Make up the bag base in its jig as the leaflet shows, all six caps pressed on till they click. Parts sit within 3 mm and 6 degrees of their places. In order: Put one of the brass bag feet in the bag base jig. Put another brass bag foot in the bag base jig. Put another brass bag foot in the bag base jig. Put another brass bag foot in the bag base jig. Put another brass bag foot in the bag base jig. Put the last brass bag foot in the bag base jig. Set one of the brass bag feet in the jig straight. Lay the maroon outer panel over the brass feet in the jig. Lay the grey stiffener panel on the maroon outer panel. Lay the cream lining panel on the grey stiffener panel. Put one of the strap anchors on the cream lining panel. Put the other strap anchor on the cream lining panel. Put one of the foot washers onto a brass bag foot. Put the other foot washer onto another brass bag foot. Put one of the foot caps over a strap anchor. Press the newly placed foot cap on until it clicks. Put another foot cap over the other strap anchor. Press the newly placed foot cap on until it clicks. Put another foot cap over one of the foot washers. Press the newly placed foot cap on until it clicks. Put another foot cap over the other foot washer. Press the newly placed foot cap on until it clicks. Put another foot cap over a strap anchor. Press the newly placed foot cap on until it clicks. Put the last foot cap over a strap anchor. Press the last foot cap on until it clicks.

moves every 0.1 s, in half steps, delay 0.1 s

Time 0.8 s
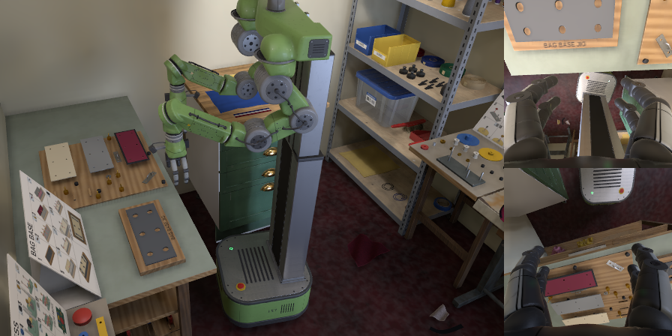C538 R431752661501600500519500402126t518426647i518574647m482574647r482426647e501717681 L441752569500600501460499592092t518556647i518449647m482449647r482551647e513716583

R454498521501508502500e480500495 L485498417498476501500t500492500i500511500m500511500r500489500e464502477
R451500524501508502500 L497498430498480501500t500491500i500512500m500512500r500488500e478510479
R451498526500510500500 L515498435498480501500t500491500i500512500m500512500r500488500
R454496528500510500500 L529498427498476501500t500491500i500512500m500512500r500488500
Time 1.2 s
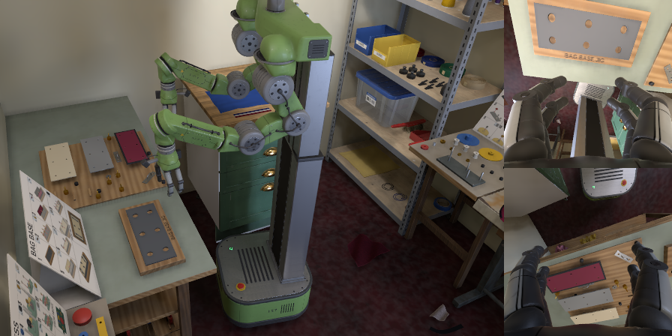C538 R420753665500600500513500401126t518426647i518574647m482574647r482426647e493716679 L438752552500600501445500584068t518546647i518462647m482462647r482538647e506716578

R462498527501508502500 L543498417498472501500t500492500i500505500m500505500r500495500
R467498524501506502500 L552498413498470501500t500489500i500505500m500505500r500495500
R474498520501504502500 L559498413498470501500i500501500m500501500r500499500
R480498518501504502500 L563500416498468501500t500492498i500515496m500515496r500485496
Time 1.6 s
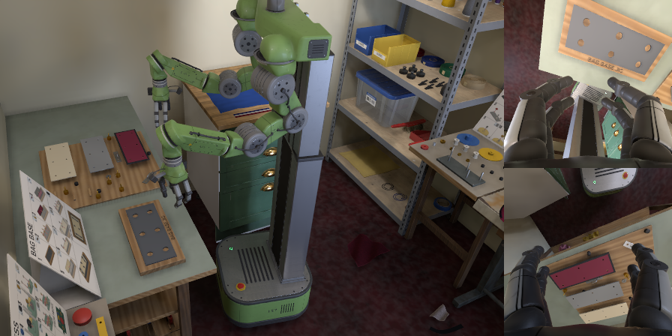C538 R412752671501600500507500400126t518426647i518574647m482574647r482426647e484715679 L447752534500600501429499571048t518534647i518470647m482470647r482530647e507716574

R488498518501504502500 L569500420499468498500t500498500i500501500m500501500r500499500
R495498520501504502500 L574498425499468498500t500495499i500506499m500506499r500494499
R501500525500506500500 L578498430498470499500t500498500i500494501m500494501r500506501
R502500531500506500500 L582500435498470499500
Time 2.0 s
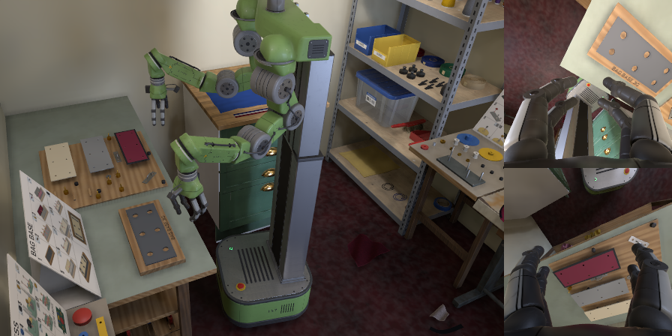C538 R409752675500600500504500400126t518426647i518574647m482574647r482426647e482715679 L461752517500600501415499552036t518528646i518476646m482476646r482524646e510715571

R500498531500506500500 L577500443498472499500t500500501
R499498527501506502500 L568498454499476498500
R499498519 L551498469499482498500
R499500513500502500500 L534498482499488498500
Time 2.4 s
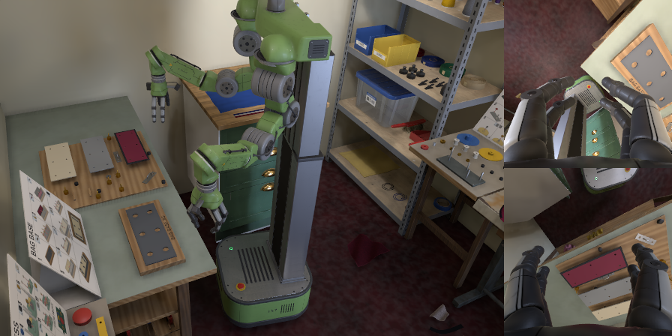C538 R409752680500600500500500400126t518426647i518574647m482574647r482426647e482715681 L476752506500600501406500535039t518528647i518472646m482472646r482528646e513715568

R498500507 L521500492498494501500
hold
L502498501
hold
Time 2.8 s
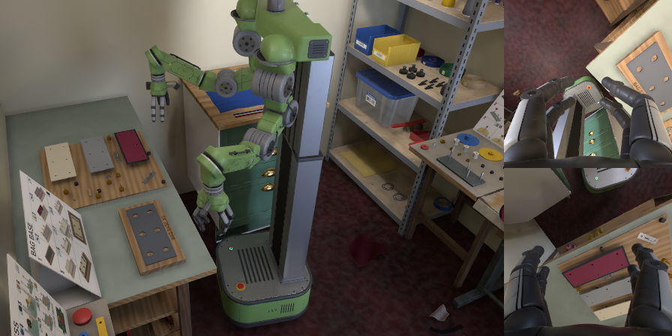C538 R409752681500600500500500400126t518426647i518574647m482574647r482426647e481715681 L480752504499600500405499531040t518528647i518472646m482472646r482528646e515716568

hold
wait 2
R505498503 L502498501
hold
hold
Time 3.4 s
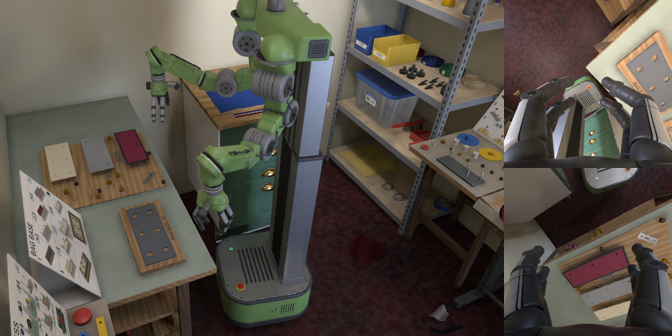C538 R409752681500600500500500400126t518426647i518574647m482574647r482426647e481715681 L480752504500600500405500531040t518528647i518472646m482472646r482528646e515715568

hold
B501500506
L502500501 B504501521
B507501539
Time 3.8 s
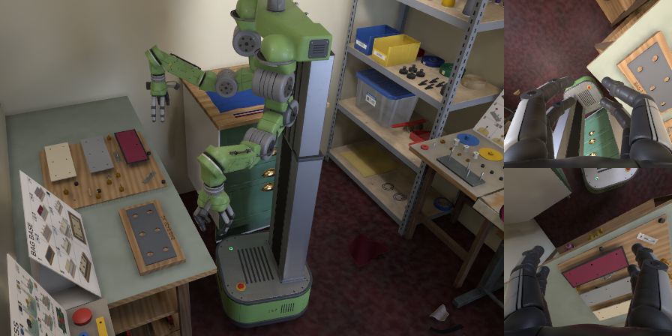C538 R408752680500600500501500400126t518426647i518574647m482574647r482426647e481715681 L481752503500600500405500530040t518528647i518472646m482472646r482528646e515715567

B510502552
B511502557
B510502554
B507502541
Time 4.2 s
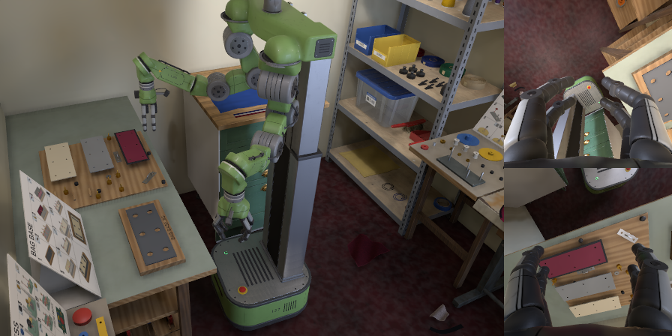C538 R399752659500600500516500401126t518426647i518574647m482574647r482426647e472715672 L498752495500600500401500516040t518528647i518472646m482472646r482528646e521716564

B504501522
hold
hold
hold
